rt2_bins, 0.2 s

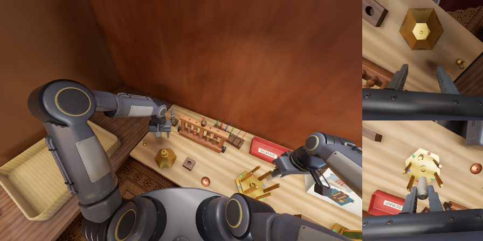R 203 -389 250, -1 0 -100, 0 100 0, 20. L 442 108 161, 0 0 -100, 0 100 0, 55. Base. Head 0 50. Camera 48 0 769, 64 0 -77, 0 -100 0

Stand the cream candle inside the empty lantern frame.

0 132 128 117 128 128 128 218 128 128 128 128 128 128 126 128 128 128 128 128
